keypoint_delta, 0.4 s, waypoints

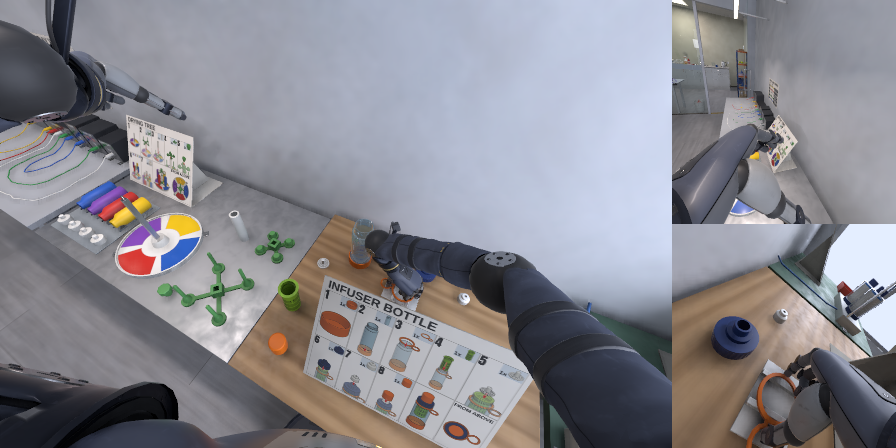R 212 727 363, 0 100 0, 89 0 -46, 51, tips 15 1 125, 15 89 126, 6 44 70, -10 40 62, -21 39 56. L -302 173 421, 23 67 70, 86 20 -47, 96, tips 15 12 123, 21 -106 124, 4 -106 125, -13 -107 122, -28 -104 102. Base. Camera 751, 0 75 66, 100 0 0

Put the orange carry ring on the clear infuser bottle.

R500498500513500493486500507t500507501i500493500m500500496r500501496l500501497 L500500500500500500500500500 B500500500
